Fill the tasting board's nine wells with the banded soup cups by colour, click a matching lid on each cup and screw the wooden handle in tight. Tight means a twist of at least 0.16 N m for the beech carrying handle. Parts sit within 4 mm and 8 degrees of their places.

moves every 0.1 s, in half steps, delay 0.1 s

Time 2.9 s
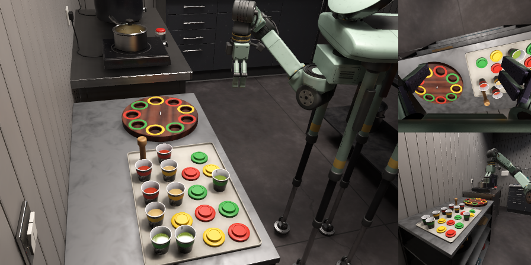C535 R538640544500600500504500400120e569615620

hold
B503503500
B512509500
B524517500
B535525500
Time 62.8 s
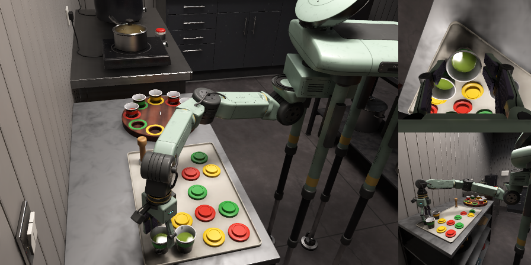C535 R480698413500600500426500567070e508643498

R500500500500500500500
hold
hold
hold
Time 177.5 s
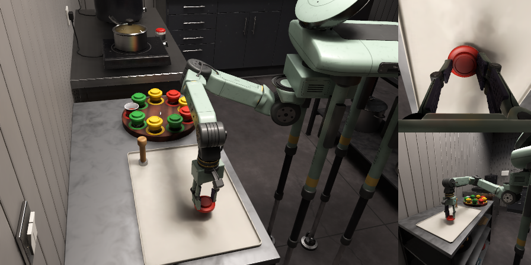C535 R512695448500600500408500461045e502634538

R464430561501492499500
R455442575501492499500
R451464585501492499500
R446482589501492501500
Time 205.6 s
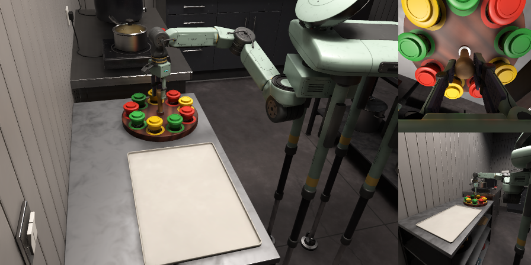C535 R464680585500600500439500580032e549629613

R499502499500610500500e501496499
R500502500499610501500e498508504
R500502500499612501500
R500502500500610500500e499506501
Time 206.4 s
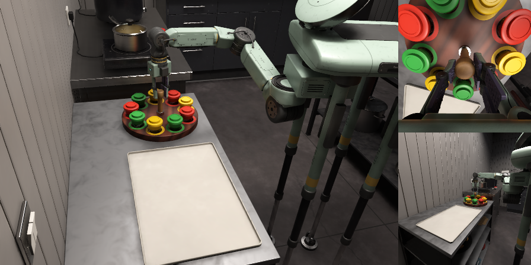C535 R464680585500600500585500552032e549629613

R500502500500566500500
R500500500
hold
R500498500500492500500
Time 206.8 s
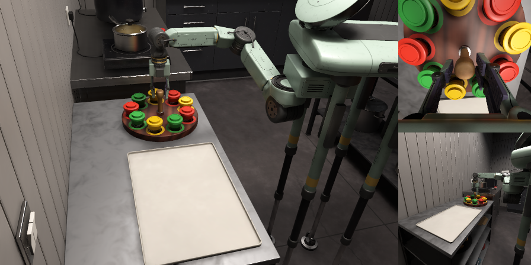C535 R464680585500600500599500515042e549628612

R500500500500454500500
R500500500500412500500
R500500500500390500500
R500500500500390500500
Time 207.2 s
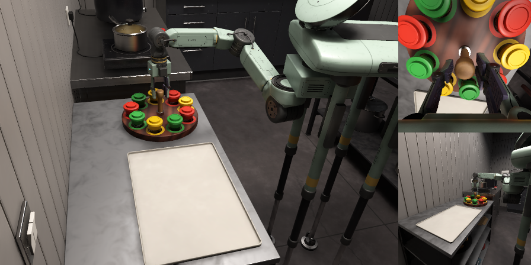C535 R464680585500600500583500556042e549631613

R500502500500390500500
R500502500500390500500
R500500500500388500500e493530507
R500500500500388500500
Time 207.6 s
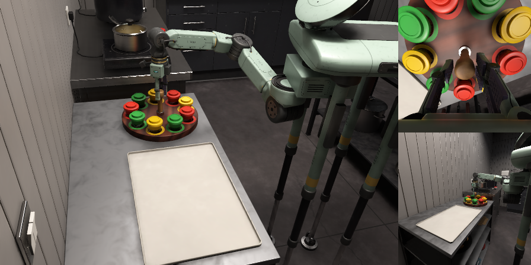C535 R464680585500600500514500599042e547636615

R500500500500390500500e499508501
R500500500500388500500e501492499
R500500500500390500500
R500500500500390500500e499508501
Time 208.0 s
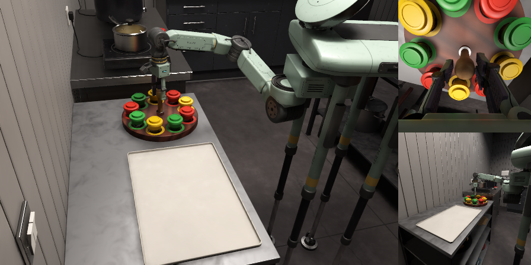C535 R464680585500600500436500577042e547639615

R500500500501388501500e501494499
R500500500501390501500
R500500500500392500500
R500502500500392500500e500490497
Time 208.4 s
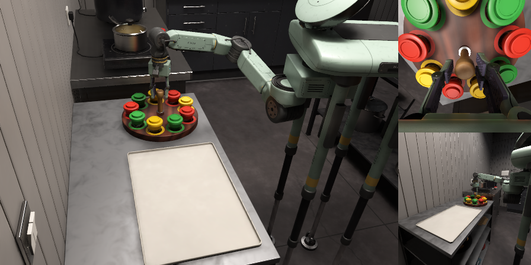C535 R464680585499600500400499502042e547640616

R500500500500390500500
R500498500500390500500
R499500499500388500500e499498499
R500500500500390500500e503486497
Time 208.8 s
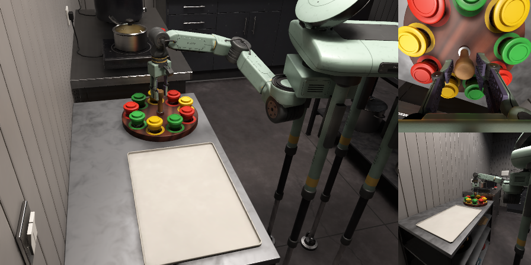C535 R464680585500600500431499428042e546640616

R501498501501390501500
R500500500500398500500
R500502500500434500500
R500500500500478500500
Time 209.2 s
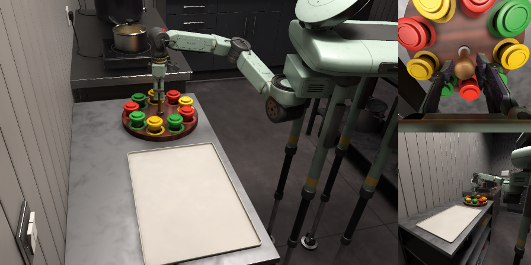C535 R464680585500600499501499400042e546641616

R500500500
hold
hold
hold
R500500500500500500479
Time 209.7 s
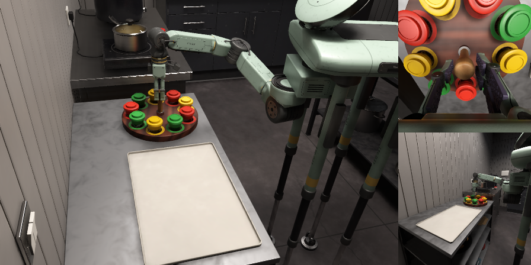C535 R464680585500600500505500400042e546641616

hold
hold
hold
hold
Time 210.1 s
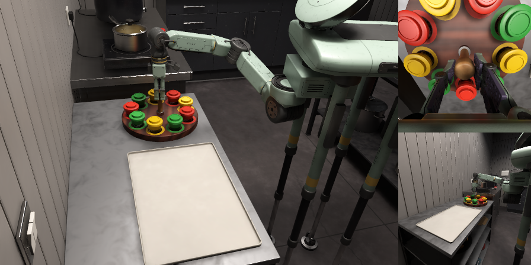C535 R464680585500600500505500400032e546641616

hold
R500500500500524500500
R500500500500564500500
R500500500500592500500
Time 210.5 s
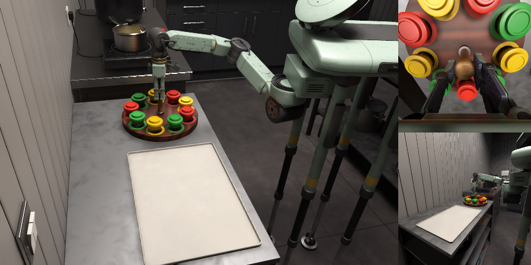C535 R464680585500600500498500400032e546641616

R501500499500602500500
R501500499500604500500
R499500499500602500500e507472493
R499500499500604500500
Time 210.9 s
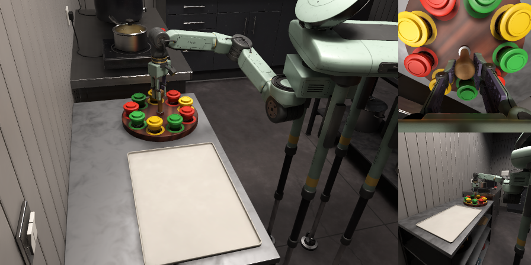C535 R464681585500600500431500427032e548637615

R500500500500604500500
R500500500500602500500
R499500499500604500500
R499500499500604500500e500492497
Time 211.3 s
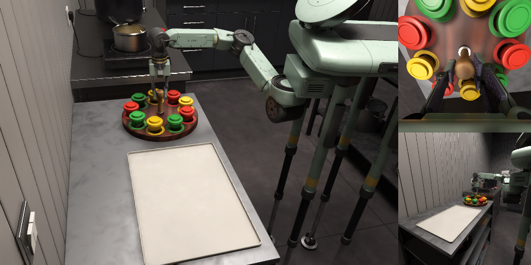C535 R464681585500600500400500496032e549631614

R499500499500604500500e500500500
R499500499499602501500
R499500499499604501500e499504501
R499500499500604500500
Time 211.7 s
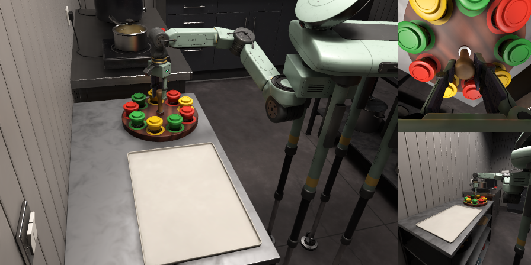C535 R464681585500600500427500568032e549629613

R499500499500604500500e500500500
R499500499499604501500e500508503
R499500499499604501500
R500500500500604500500e499504501
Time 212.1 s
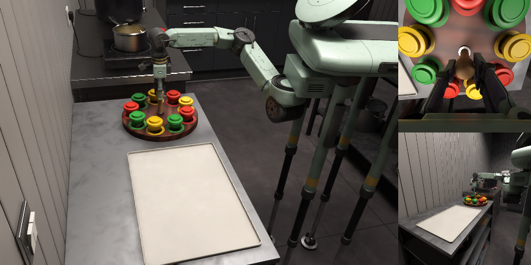C535 R464681585500600500495500600032e549630613

R500500500500604500500e497506503
R500500500499602501500
R500500500499602501500e499504501
R499500499500604500500
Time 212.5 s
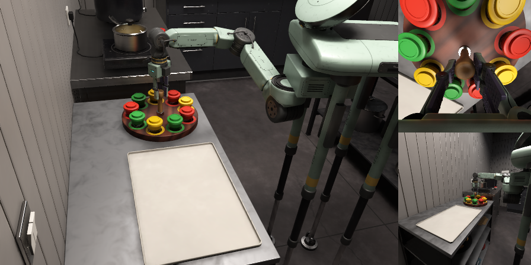C535 R464681585500600500567500574032e549629613

R500500500497602500500e500500500
R500500500499598501500e498510504
R500500500500590500500
R500500500500580500500
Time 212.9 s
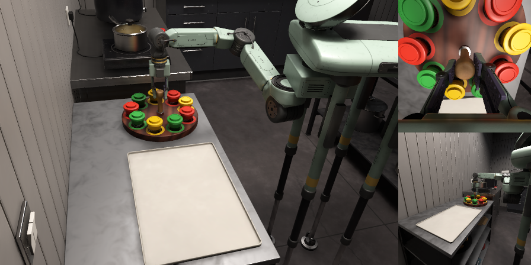C535 R464681585500600500600500507032e549630613

R500500500500568500500e500500500
R500500500500560500500e497516506
R500500500500552500500
R500500500500546500500
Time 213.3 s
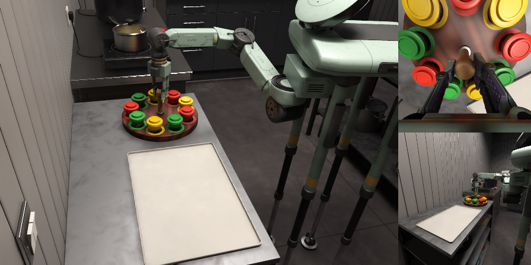C535 R464681585500600500589500455032e549631613

R500500500500546500500
R500500500500534500500
R500500500500518500500
hold
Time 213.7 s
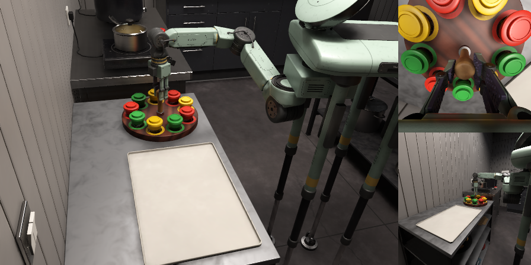C535 R464681585500600500572500431032e549629612

hold
R500500500499500501512
hold
hold
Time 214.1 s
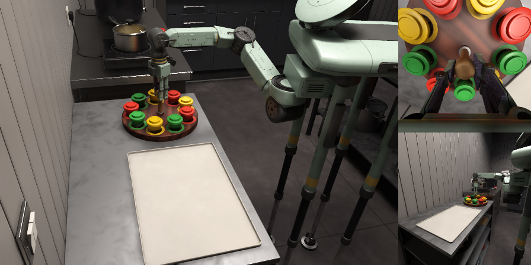C535 R464681585500600500571500429032e550628613

hold
hold
hold
R500498500500500500540
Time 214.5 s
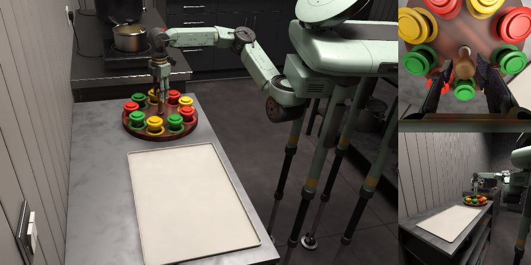C535 R464681585500600500571500429044e550629613

R500490500500500500540
R500476500500500500540
R501454499500500500540
R501436499500500500540
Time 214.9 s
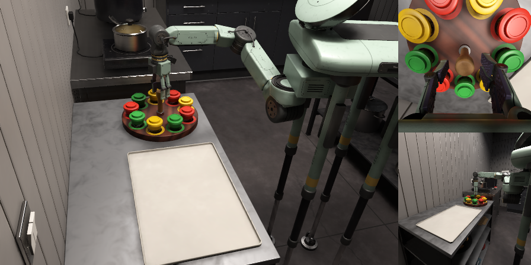C535 R464677585500600499571500429063e550627612

R500428500500500500532
R500432500
R500450500
R500470500
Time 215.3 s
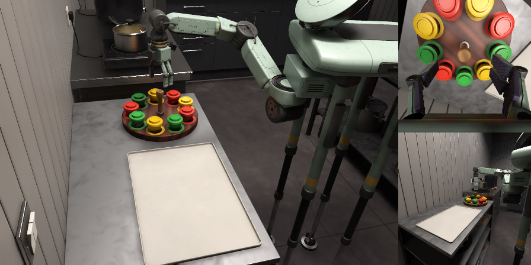C535 R464662585499600499571500429098e550621609

R499486501
hold
hold
hold
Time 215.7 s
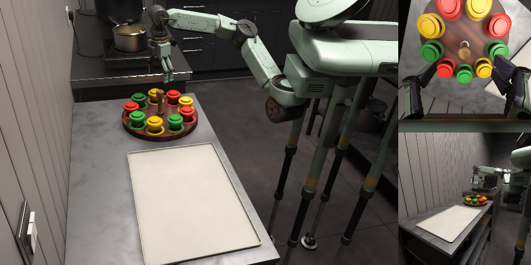C535 R464659585500600499571500429099e549620607

hold
hold
hold
hold
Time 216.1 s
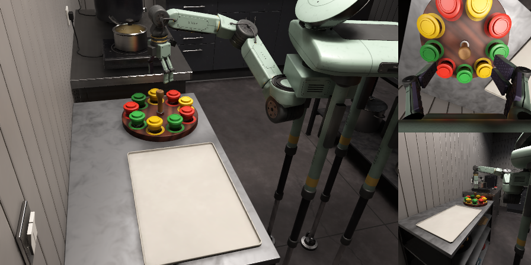C535 R464659585500600499571500429099e549620607

hold
hold
hold
hold
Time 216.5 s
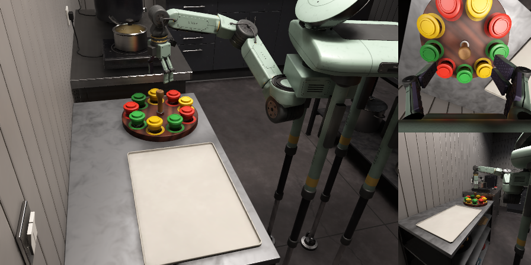C535 R464659585500600499571500429099e549620607

done
